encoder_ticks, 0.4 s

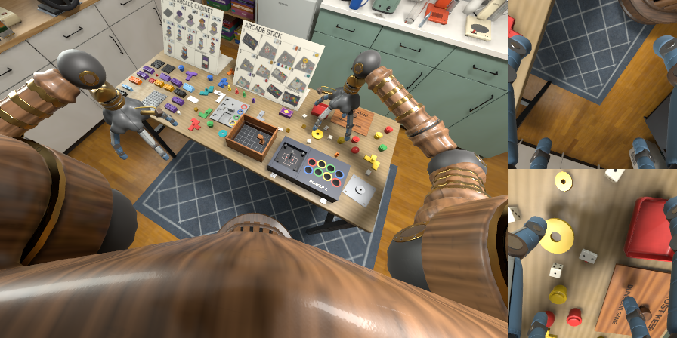R joints 54 63 -82 98 64 -101 96, 685 -306 863, 0 0 -100, 54 -84 0, 158, tips 0 -91 185, 121 0 175, 0 86 186, -121 0 175. L joints 95 80 -89 136 83 -98 91, 416 456 969, 0 0 -100, -64 -77 0, 195, tips 0 110 179, 110 0 179, 0 -110 179, -110 0 179. Torso joints 299. Base. Camera 84 17 1524, 41 4 -91, 11 -99 1
2667,2765,1116,3164,2777,903,3146,158,0,-91,185,121,0,175,0,86,186,-121,0,175,3132,2956,1032,3599,2995,932,3081,195,0,110,179,110,0,179,0,-110,179,-110,0,179,299,0,0,2048

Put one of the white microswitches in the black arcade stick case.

2667,2765,1115,3164,2777,904,3146,195,0,-109,179,146,0,158,0,110,179,-146,0,158,3132,2956,1032,3599,2995,932,3081,195,0,110,179,110,0,179,0,-110,179,-110,0,179,299,0,0,2048
